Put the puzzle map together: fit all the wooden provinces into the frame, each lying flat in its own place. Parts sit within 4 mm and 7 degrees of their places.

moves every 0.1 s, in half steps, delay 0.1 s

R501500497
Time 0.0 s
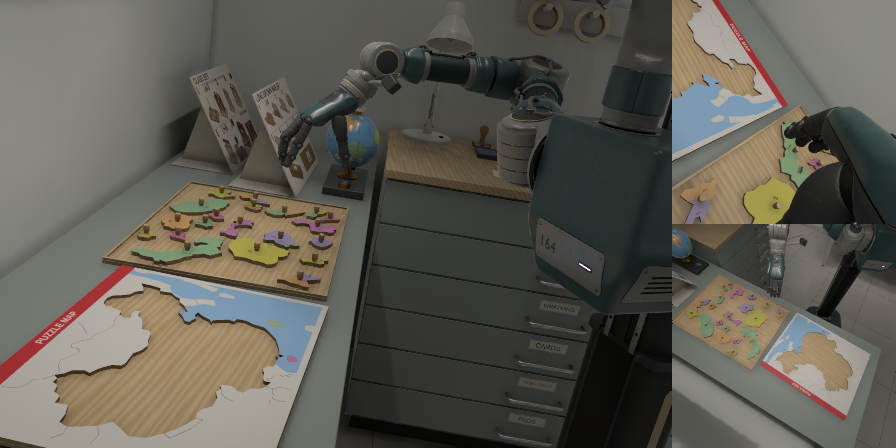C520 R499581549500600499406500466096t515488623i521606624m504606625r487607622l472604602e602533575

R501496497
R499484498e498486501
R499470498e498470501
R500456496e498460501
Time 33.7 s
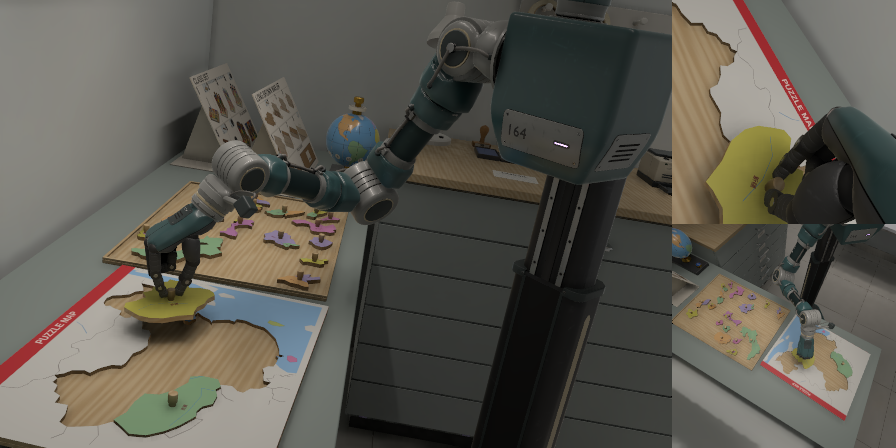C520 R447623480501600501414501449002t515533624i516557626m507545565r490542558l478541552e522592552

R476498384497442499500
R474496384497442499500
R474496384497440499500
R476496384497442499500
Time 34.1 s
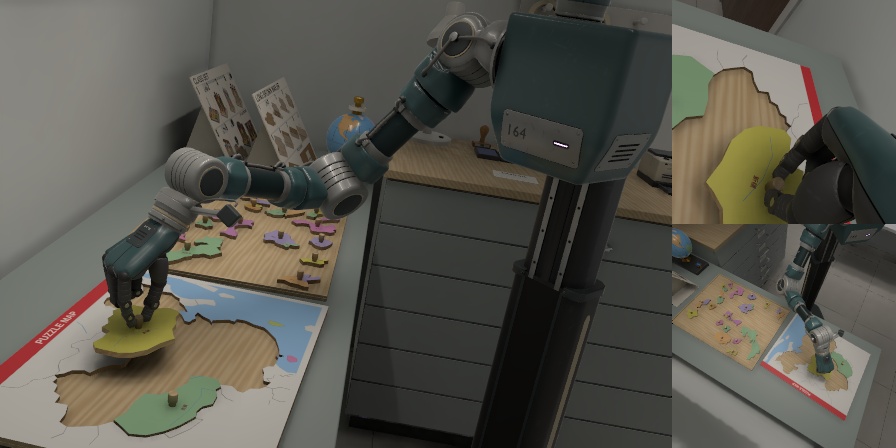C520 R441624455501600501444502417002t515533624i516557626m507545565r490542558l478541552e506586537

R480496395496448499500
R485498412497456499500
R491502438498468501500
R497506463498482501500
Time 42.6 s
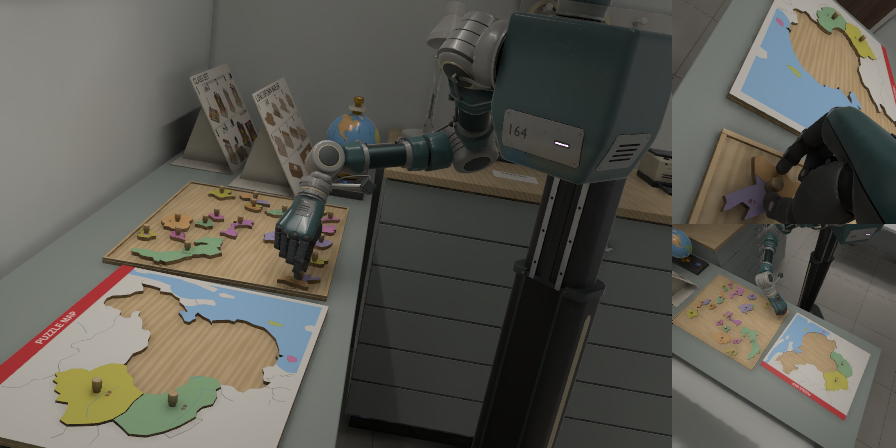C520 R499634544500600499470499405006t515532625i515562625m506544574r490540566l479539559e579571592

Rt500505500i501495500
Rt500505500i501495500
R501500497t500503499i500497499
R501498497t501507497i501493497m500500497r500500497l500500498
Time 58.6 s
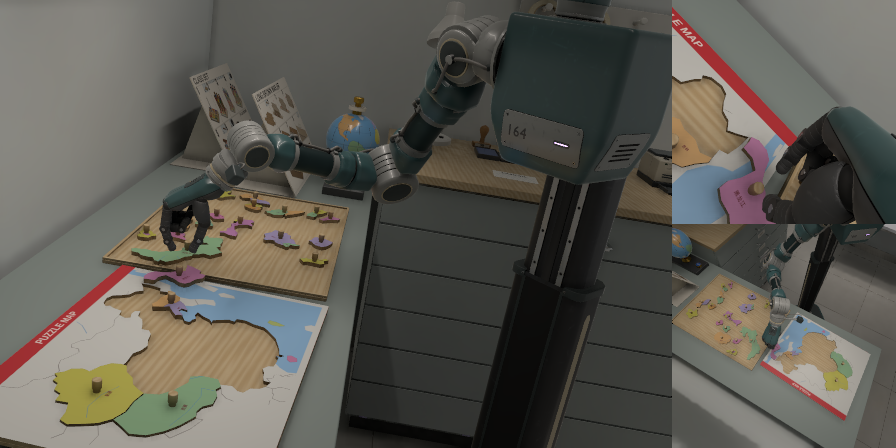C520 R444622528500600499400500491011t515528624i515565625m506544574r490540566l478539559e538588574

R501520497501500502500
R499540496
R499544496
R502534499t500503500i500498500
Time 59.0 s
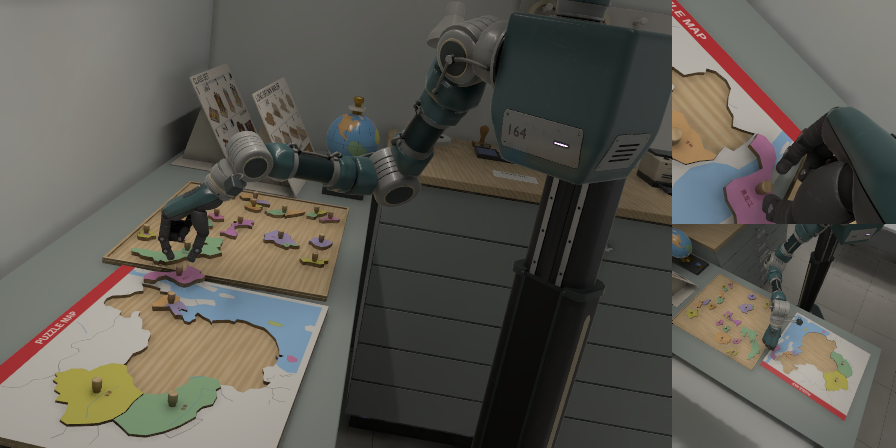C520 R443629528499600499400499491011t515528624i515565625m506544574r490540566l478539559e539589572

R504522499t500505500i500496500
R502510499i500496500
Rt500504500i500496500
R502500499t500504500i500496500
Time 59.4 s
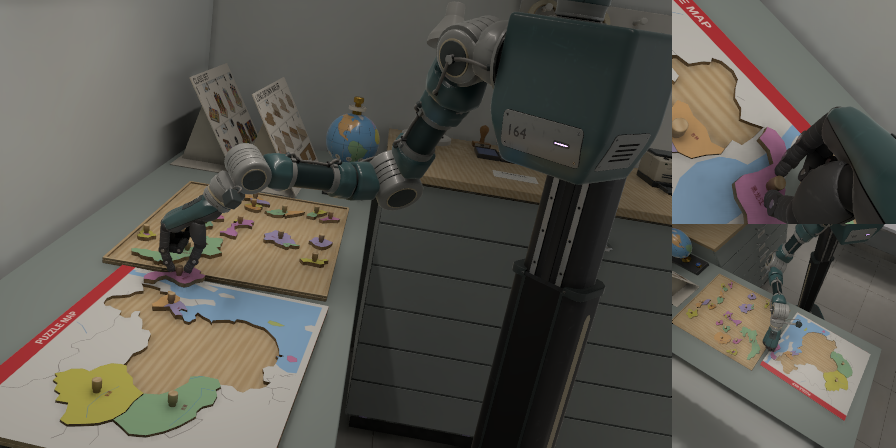C520 R443632528499600499400499491004t515533624i515560625m506544574r490540566l478539559e540590572

Rt500504500i500495500
Rt500501500i500498500
Rt501504498i501494498m500500498r500500499l500500499
Rt501507498i501493497m500500497r500500497l501500497
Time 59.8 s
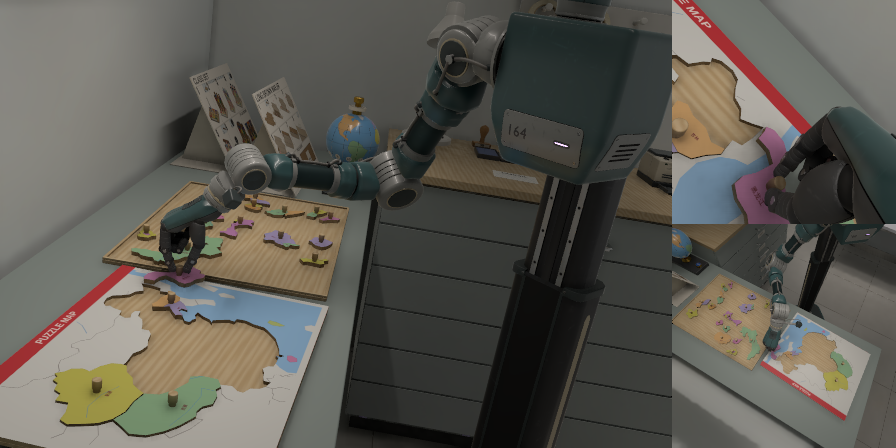C520 R443632528499600499400499491002t515534624i516558626m506544574r490540566l478539559e540590572

Rt501509497i501492497m500500497
Rt501509498i501493498m500500497r500500497
Rm500500497r500500497l500500498
Rm500500497l500500498
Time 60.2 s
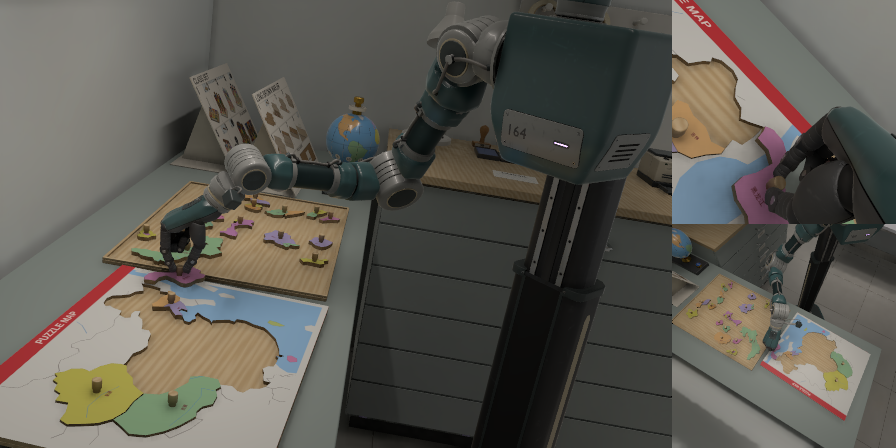C520 R443632528499600499400499491001t515535624i516558626m506544570r490540562l479539556e540590572

Rt500507498i501492498m500500497r500500497l500500498
R502498499m500500497l500501498
R502490499
R502482499t501507498m500500497r500501498l500501498
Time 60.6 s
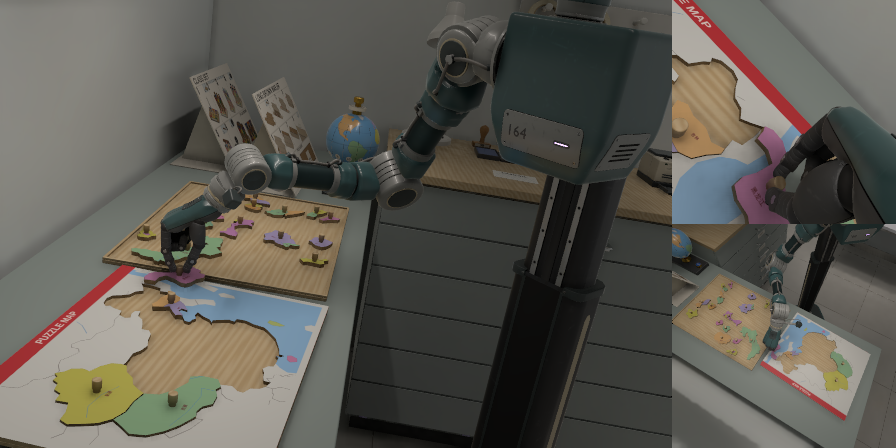C520 R443632528499600499400499491001t515535624i516558626m506544567r490540559l478540553e540590572

R502470499
R498462492500496500500
R476464455502484499500r500502499
R454472414501470497500
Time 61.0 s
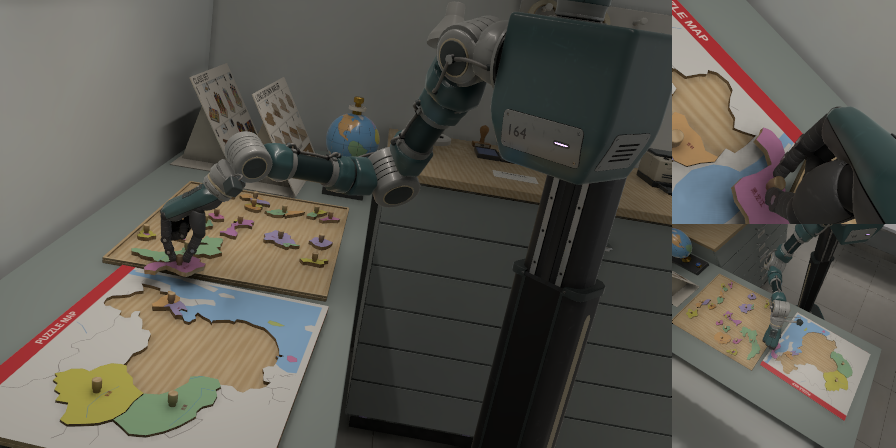C520 R441625524499600500401499486001t515535624i516558626m507544565r490541558l478541552e535588572

R446488400501466497500
R452504412499468498500
R473518448500480500500
R493526483
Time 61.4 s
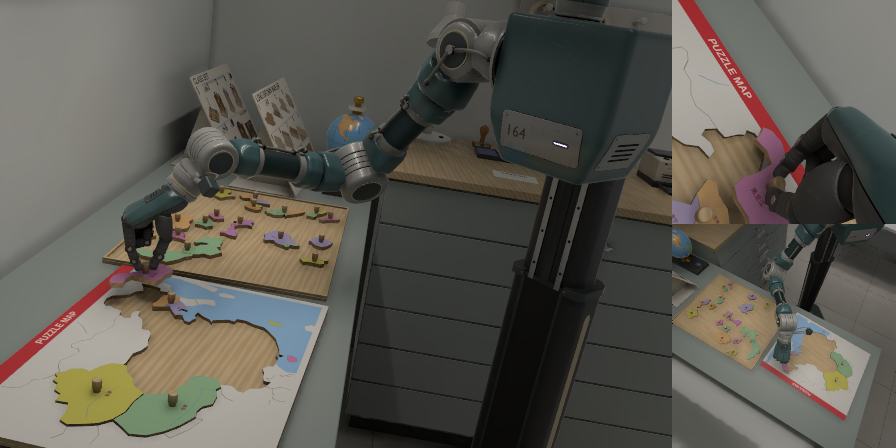C520 R431626506501600501406501465001t515535624i516558626m507544565r490542557l478541552e520586564

R506526498
R504520501
hold
hold
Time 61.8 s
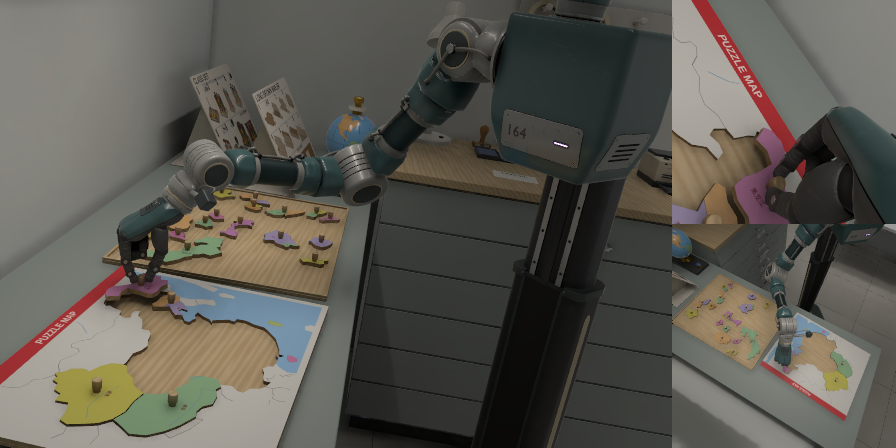C520 R431630506500600501406501465001t515535624i516558626m507544565r490542557l478541552e521587563

hold
R504504501495504504500
R504508501494506508500
R504510501
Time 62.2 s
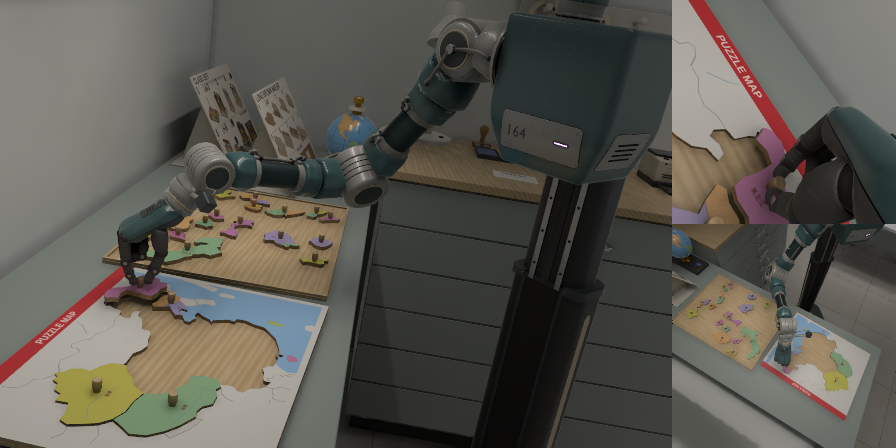C520 R431631507498600498406497467001t515535624i516558626m507544565r490542557l478541552e524589563

R502506499499500503500
R501506497
R503504497
R506502500
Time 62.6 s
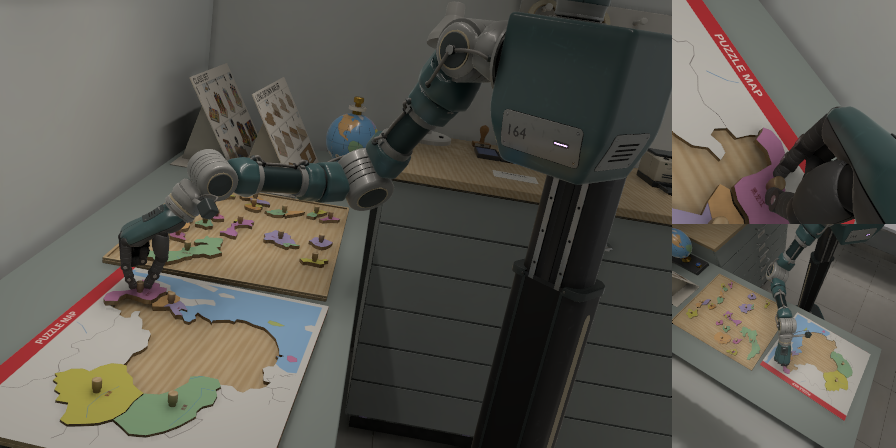C520 R431633506497600497406496467001t515535624i516558626m507544565r490542557l478541552e524589562

R505502503
R503502501
R502504499
R502504499
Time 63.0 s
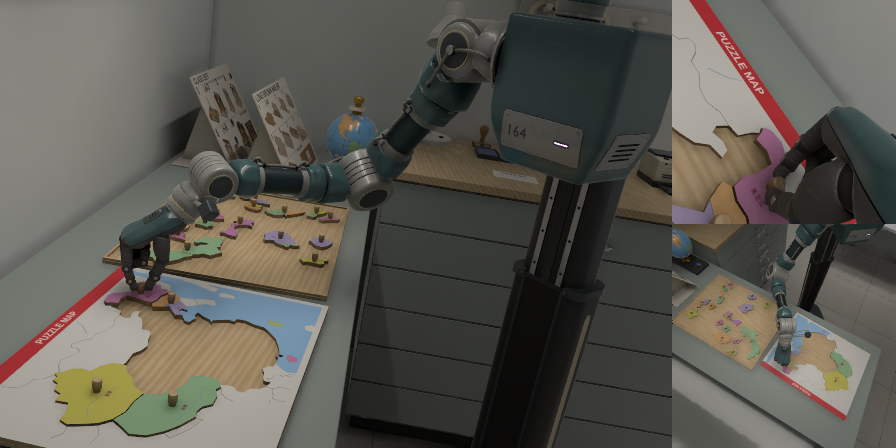C520 R432634506497600497406496467001t515535624i516558626m507544565r490542557l478541552e525589562

R502504499
hold
hold
R503500501t502506498i501494498
Rt500502499i500498499
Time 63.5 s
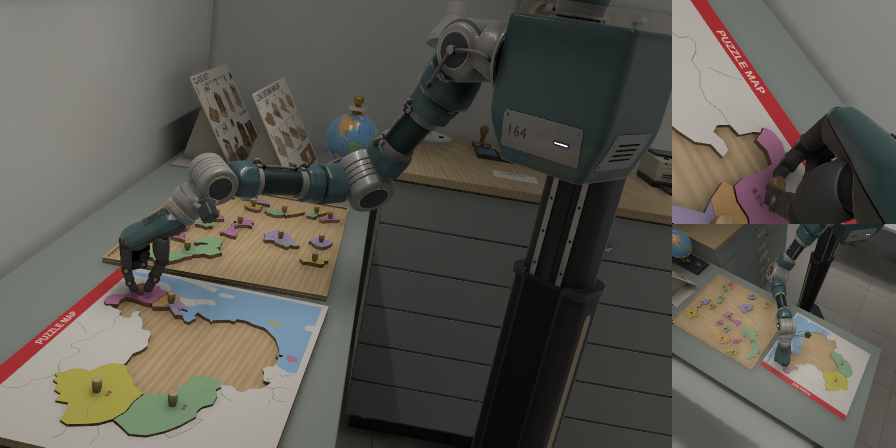C520 R431634506497600497406496467001t515535624i516558626m507544565r490542557l478541552e525589562

R502498499t500499500i500501500
R502496499t500499500i500501500
R502490499t500498500i500502500
R502480499t500498500i500503500
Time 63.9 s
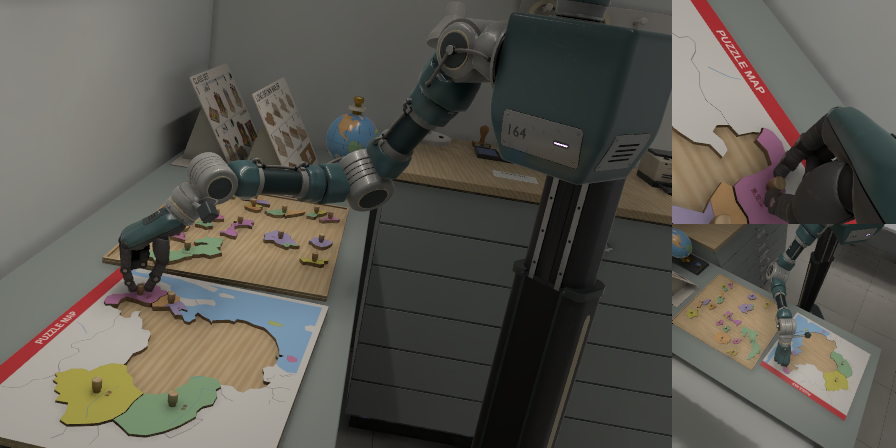C520 R431633506497600498406496467004t515533624i516559626m507544565r490542557l478541552e525589562

R504466499t500495500i499506500m500500502r500499501l500500501
R505458503500502500500t500496500m500501504r500499502
R505462515500506500500t500498500m500500504r500497504l501498505
R506472532500512500500m500500504r500499506l501499505
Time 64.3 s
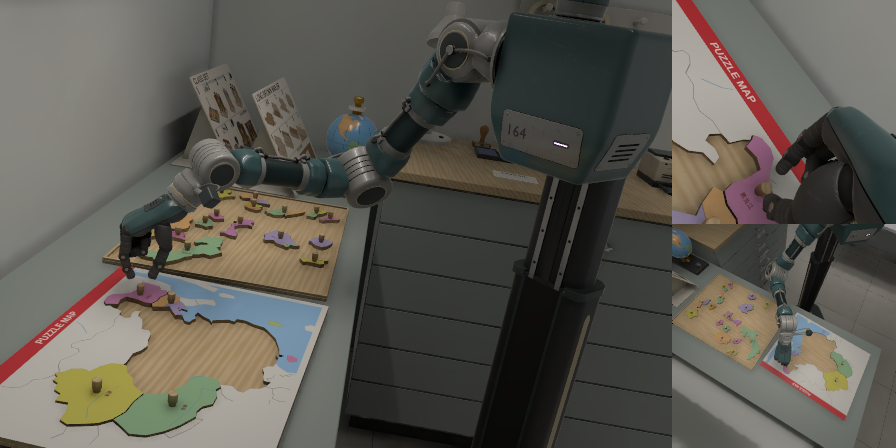C520 R432626508497600498405496469011t515529624i515565626m507545568r490541559l478540554e524588564

R512484559499524498500
R517492587499536498500m500500502r500501503l500500503
R519498609501544497500i500499499m500500502r500500502
R521500621501548497500
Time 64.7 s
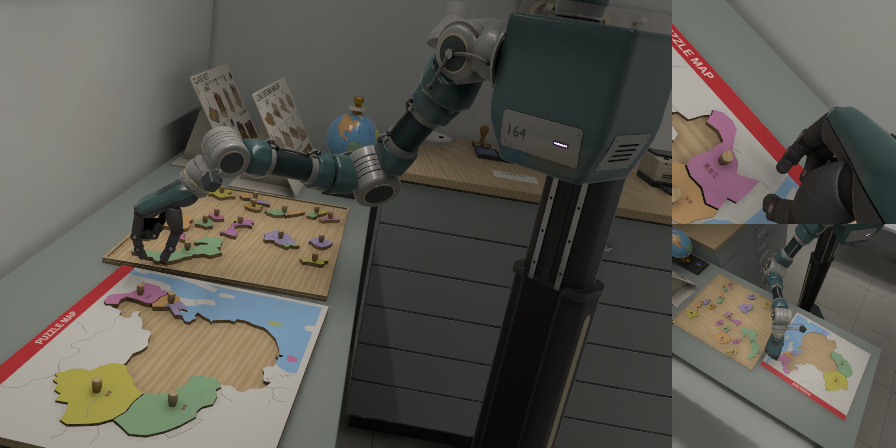C520 R434624525498600498400498493011t515529624i515565626m507544571r491541565l479539559e531588569

R522500625501550497500m499500502r500500501
R524500623502550499500
R522504610502546499500m500500502
R518510593503538497500
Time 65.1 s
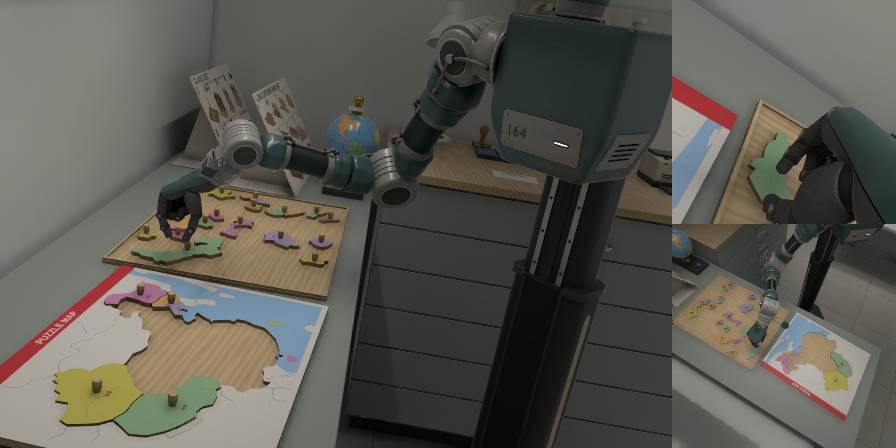C520 R438624551498600499404499529011t515529624i515565625m506544573r491541566l479539559e541589573

R512514565503528497500
R506514538502516499500m500500501
R503508516
R503502503502502499500
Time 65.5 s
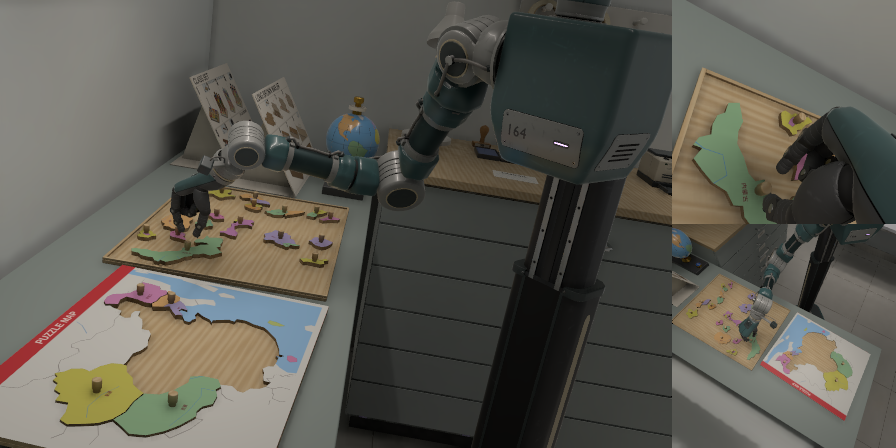C520 R440627561499600500409500542011t515529624i515565625m507544574r491541566l479539559e543590572

hold
hold
hold
hold
R499508498499500503500
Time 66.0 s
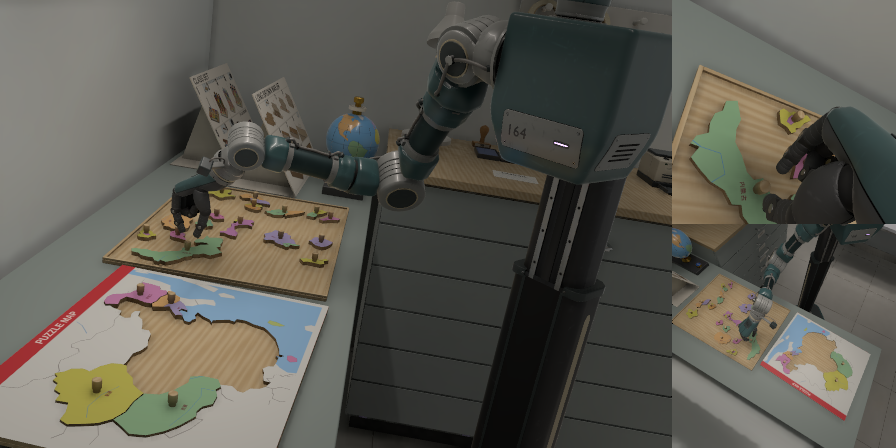C520 R440627561500600500409500542011t515529624i515565625m507544574r491541566l479539559e543590572

R499516498
R499526498
R500528500t500503500i500499500e500500500
R502522499t500505500i500497500
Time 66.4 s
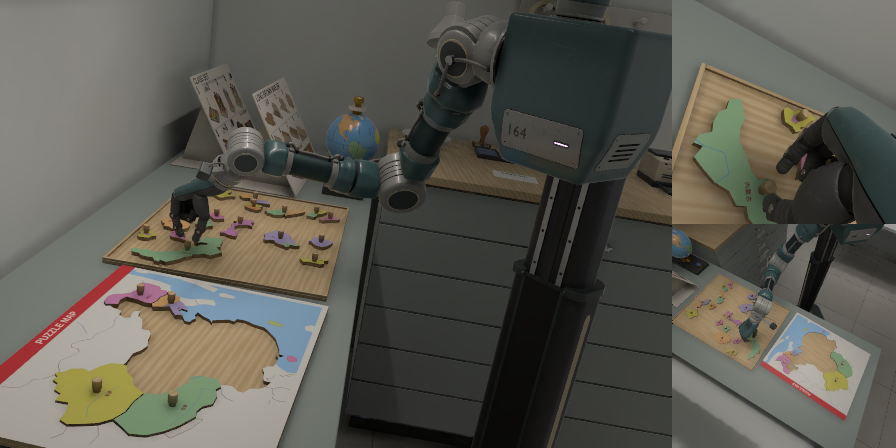C520 R439632561499600499409499542011t515529624i515565625m507544574r491541566l479539559e544591571

R502510499
R501504497t500505500i500496500
R502500499t500504500i500496500
Rt500499500
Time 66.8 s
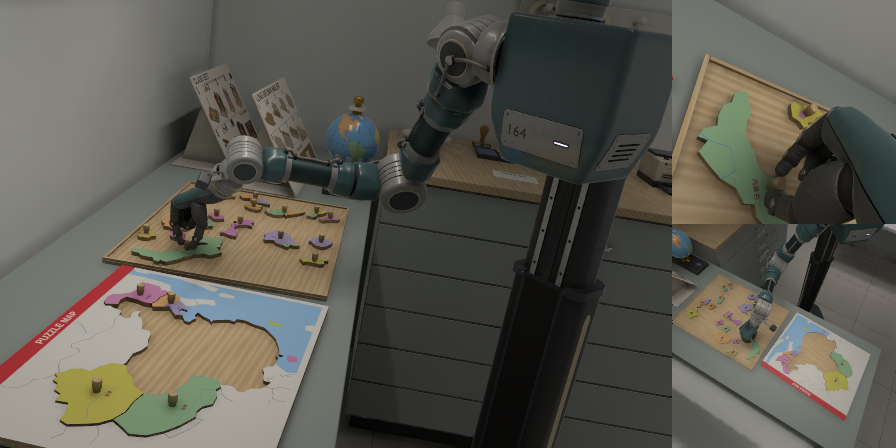C520 R439634561499600500409499542004t515534624i515561625m507544574r491541566l479539559e544591571

R502498499i500496500
Rt501505499i501497499m500500499
Rt501509498i501494498m500500497r499500497l500500498
Rt501508498i501496498
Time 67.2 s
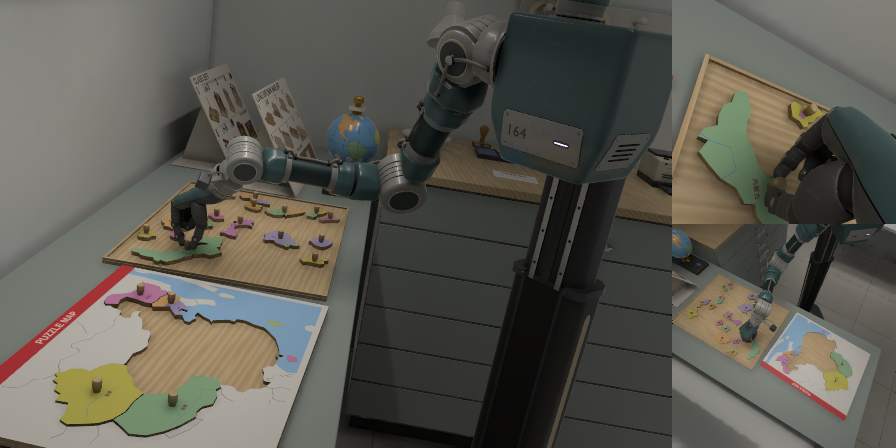C520 R439634561499600500409499542002t515535624i516559625m507544573r490541565l479539559e544591571

Ri501495498m500500497r500500497l501500497
Rm500500497r500500497
Ri500494498m500500497l501501498
Rm500500497r500500497l500500498
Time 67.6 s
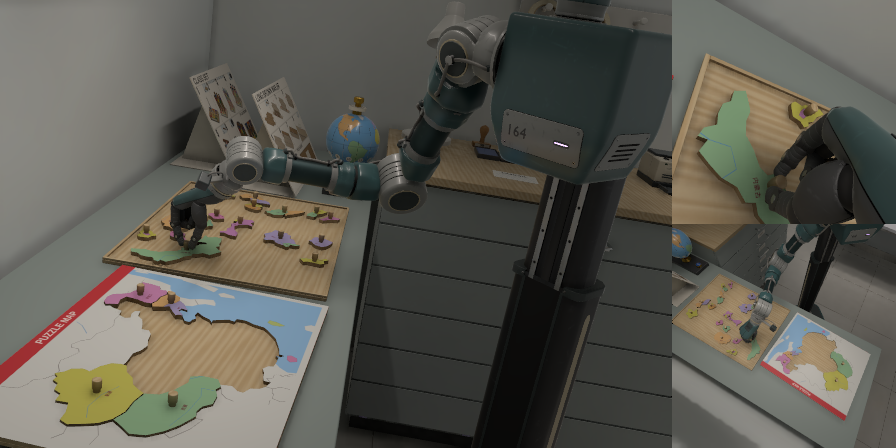C520 R439634561499600500409499542001t515536624i516559625m507544569r490540561l479540556e544591571

R502496499i501494498m500500497r500501498l500500498
R502488499t500506498m500500497r500501498l500501498
R502478499i501493498m500500497
R502464499r500501498l500501499
